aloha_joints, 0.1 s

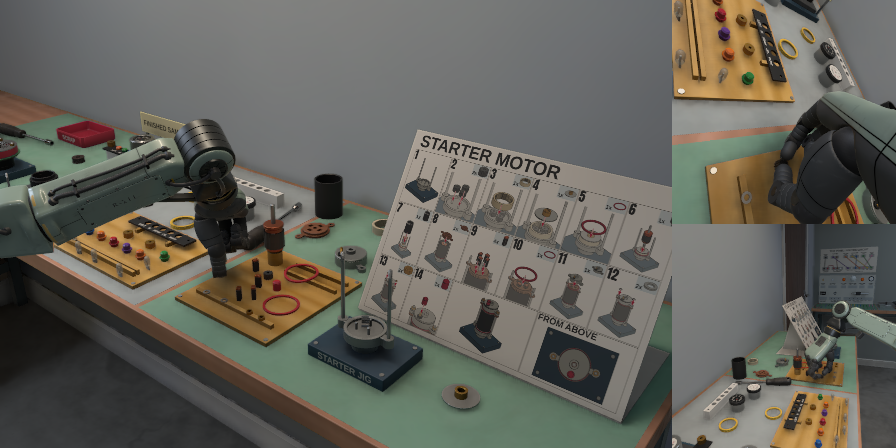R joints -26 10 96 28 -93 -73, 463 289 22, 11 -10 -99, -20 97 -12, 1, tips 22 42 129, 25 69 131, 8 54 76, -14 52 67. Torso joints 745. Base. Camera 764 -689 580, -10 90 -42, 99 11 -1
[-0.454, 0.174, 1.683, 0.489, -1.627, -1.267, 0.01, 0.022, 0.042, 0.129, 0.025, 0.069, 0.131, 0.008, 0.054, 0.076, -0.014, 0.052, 0.067, 0.745, 0.000, 0.000, 0.000]

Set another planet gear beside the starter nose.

[-0.428, 0.211, 1.724, 0.500, -1.699, -1.256, 0.00, 0.023, 0.047, 0.126, 0.026, 0.064, 0.128, 0.008, 0.054, 0.076, -0.013, 0.051, 0.067, 0.745, 0.000, 0.000, -0.001]
